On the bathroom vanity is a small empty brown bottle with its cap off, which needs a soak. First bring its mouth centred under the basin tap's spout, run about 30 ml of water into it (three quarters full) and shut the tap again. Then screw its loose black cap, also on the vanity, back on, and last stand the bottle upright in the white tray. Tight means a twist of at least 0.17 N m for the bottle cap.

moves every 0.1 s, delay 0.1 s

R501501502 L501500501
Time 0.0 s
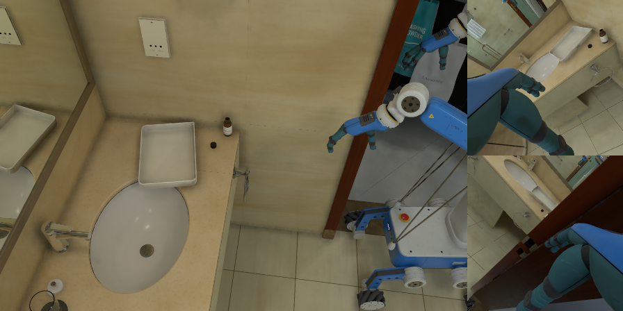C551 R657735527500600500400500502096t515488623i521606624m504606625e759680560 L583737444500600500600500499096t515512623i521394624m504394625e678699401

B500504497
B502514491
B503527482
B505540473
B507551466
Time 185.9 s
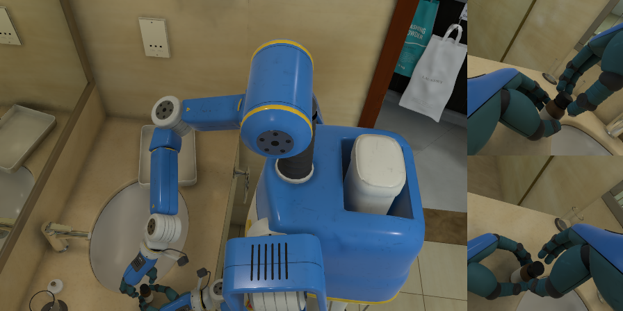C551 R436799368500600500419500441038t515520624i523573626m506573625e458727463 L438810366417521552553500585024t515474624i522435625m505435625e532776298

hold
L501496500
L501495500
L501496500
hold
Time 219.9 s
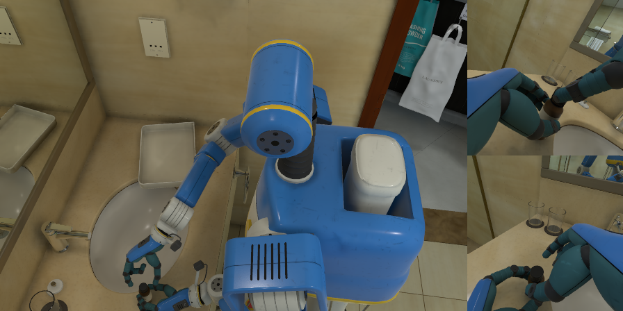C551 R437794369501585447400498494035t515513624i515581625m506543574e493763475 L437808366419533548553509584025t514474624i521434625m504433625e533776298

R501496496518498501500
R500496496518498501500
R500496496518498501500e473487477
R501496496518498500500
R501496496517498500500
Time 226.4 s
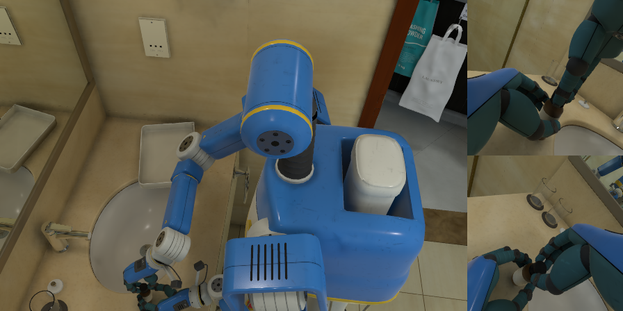C551 R437798367500600500401500488016t515529624i524561625m506559625e473755454 L437808366419533548553509584025t515474624i521434625m504434625e533776298

Lt501491498i500506498m500502499
Lt500501500i500499500m499500500
Lt500502500i500497500m500498500
Lt500504500i500496500m500496500
Lt500510500i500488500m500488500
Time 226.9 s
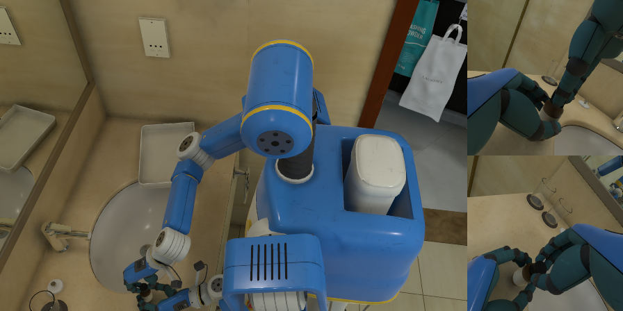C551 R437798367500600500401500488016t515529624i524561625m506559625e473755454 L437808366419533548553509584030t514477624i521432625m504432625e533776298

Lt501512500i500488500m500488500
Lt501508500i500491500
Li500497500
hold
hold
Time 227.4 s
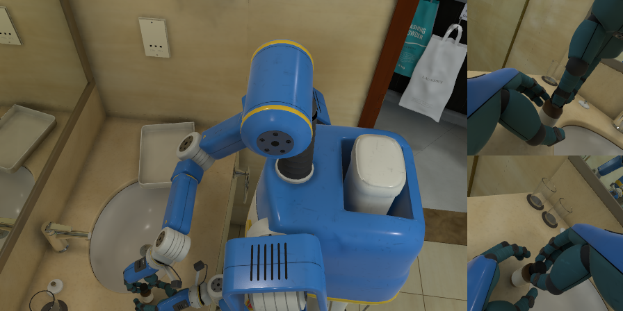C551 R437798367500600500401500488015t516529624i524561625m506558625e473755454 L437808366419533548553509584053t515487624i521420625m504420625e533776298

hold
Lt500499500
hold
hold
hold
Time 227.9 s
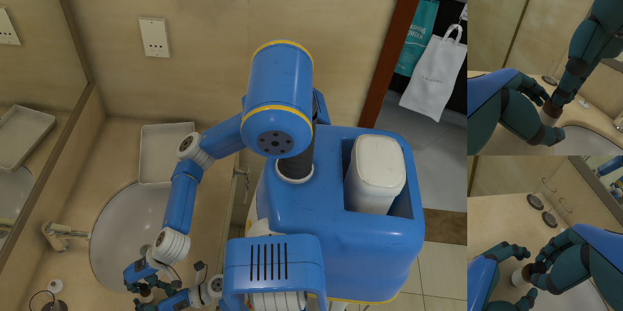C551 R437798367500600500401500488015t516529624i524561625m506558625e473755454 L437808366419533548553509584052t515487624i521420625m504420625e533776298

hold
hold
hold
hold
hold
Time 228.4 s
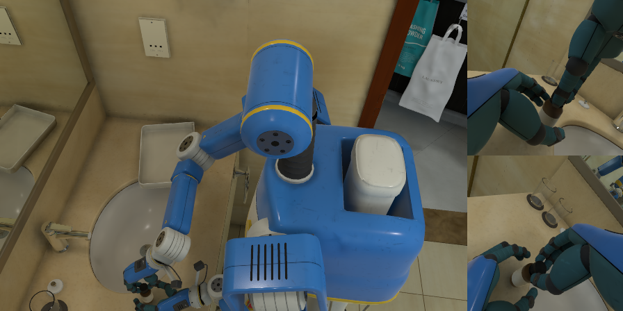C551 R437798367500600500401500488015t516529624i524561625m506558625e473755454 L437808366419533548553509584052t515487624i521420625m504420625e533776298

hold
hold
hold
hold
hold
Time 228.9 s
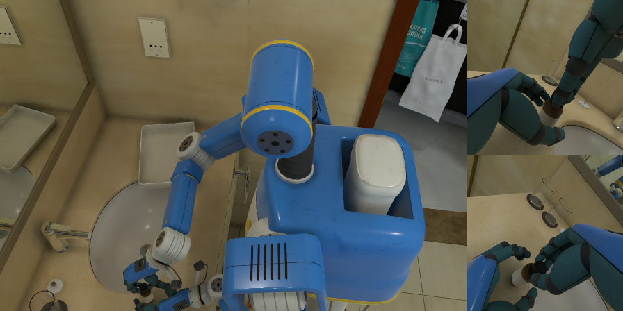C551 R437798367500600500401500488015t516529624i524561625m506558625e473755454 L437808366419533548553509584052t515487624i521420625m504420625e533776298

Ri499492498m499494497
hold
hold
hold
hold
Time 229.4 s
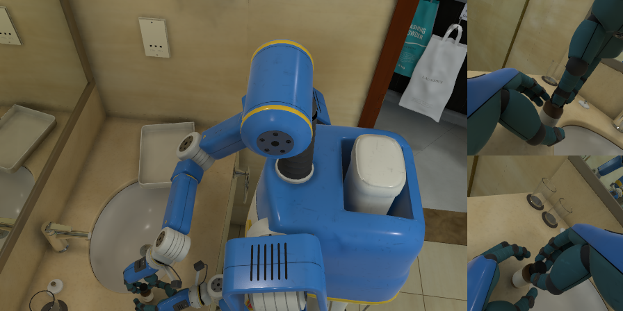C551 R437798367500600500401500488015t516530624i524561626m506558625e473755454 L437808366419533548553509584052t515487624i521420625m504420625e533776298

hold
hold
hold
hold
hold
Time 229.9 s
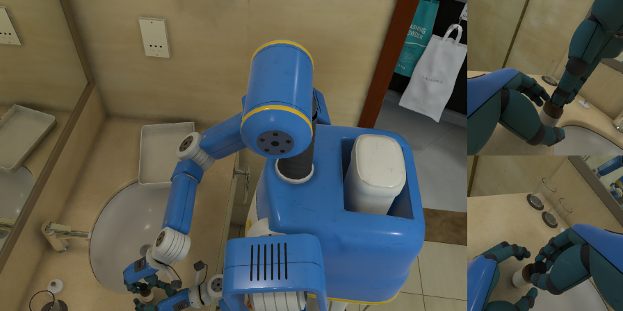C551 R437798367500600500401500488015t516530624i524561626m506558625e473755454 L437808366419533548553509584052t515487624i521420625m504420625e533776298

hold
hold
hold
hold
Rt501513497i498491497
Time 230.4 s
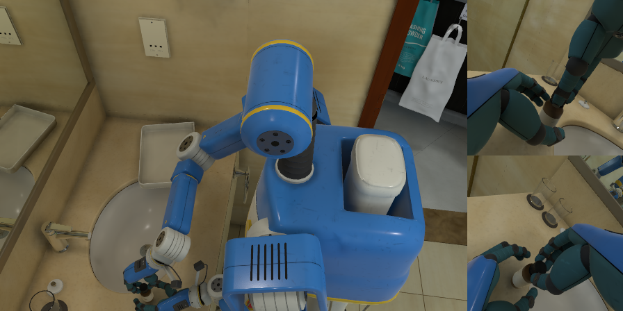C551 R437798367500600500401500488015t516530624i524561626m506558625e473755454 L437808366419533548553509584052t515487624i521420625m504420625e533776298

hold
R501498501 L501498500
R501494501e498493501 L501494500e498495500
R501487501e498486501 L501487500e498488500
R501479500e499480500 L501480501e499482501
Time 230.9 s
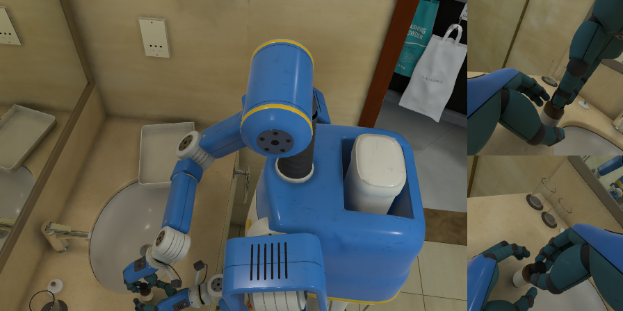C551 R437797367500600500401500488015t516529624i524561626m506558625e473754454 L437807366419533548553509584052t515487624i521420625m504420625e533776298

R502474500t501515496i498490497e499478500 L501475501e500479500
R502471500t501517495i498489496m500494497e498477500 L501471501e501478500
R501474500t501518494m500493497e499478500 L501474500e500479500
R500477501t502519494i498488496e500479500 L501477500e500479500
R501479501t502520494m500492497e500480500 L501479500e499480500
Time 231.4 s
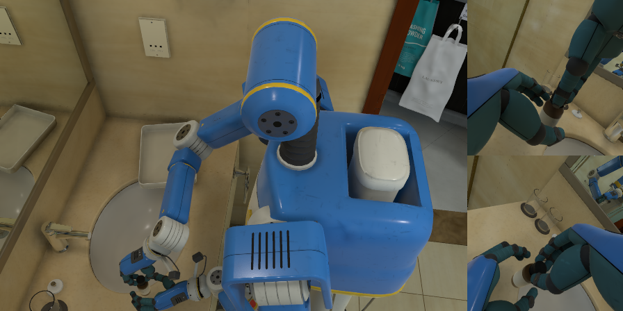C551 R437784367500600500401500488015t515530624i524561626m506558625e472743454 L437794366419533548553509584052t515487624i521420625m504420625e533765298

R501478501e500479500 L501478501e500480501
R501478500e500479500 L501478501e499479501
R501478500e500479500 L501479501e499479501
R501478500e500479500 L501478500e499479500
R501478501e500479500 L501478500e500479500
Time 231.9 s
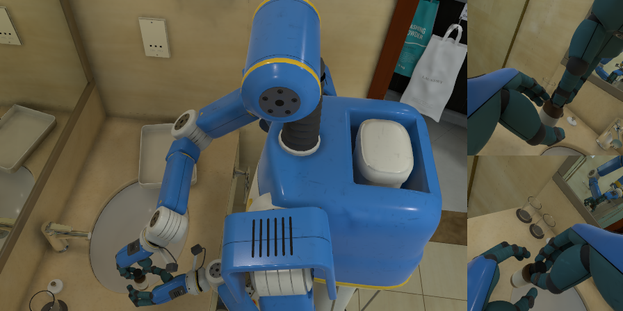C551 R437774367500600500401500488014t515530624i524561626m506558625e472732454 L437784366419533548553509584052t515487624i521420625m504420625e533754298

R501478501e500479500 L501478500e500479501
R502478501e501479500 L501479501e499479501
R502483501e501480500 L501483501e498480501
R501489500e501486500 L501489501e498486501
hold
